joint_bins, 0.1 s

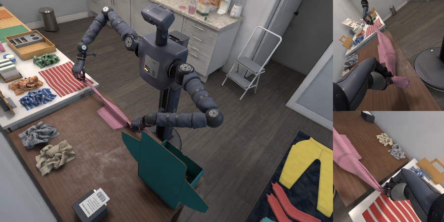R joints 24 108 -54 116 123 -25 -34, 382 -424 129, -5 10 -99, 90 43 0, 0, tips 15 40 125, 22 53 126, 2 50 125, -13 47 121, -28 49 109. L joints 82 70 -103 125 102 -45 -41, 357 179 100, -6 -1 -100, -8 100 0, 0, tips 14 -41 125, 22 -51 126, 4 -50 127, -11 -42 119, -28 -49 110. Torso joints 704. Base. Camera 877 757 1057, -56 -43 -71, -69 72 11

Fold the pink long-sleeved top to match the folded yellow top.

125 118 137 123 119 121 131 0 128 128 128 128 128 128 128 128 128 128 128 128 128 128 128 125 124 128 121 131 129 121 0 128 128 128 128 128 128 128 128 128 128 128 128 128 128 128 128 128 128 128
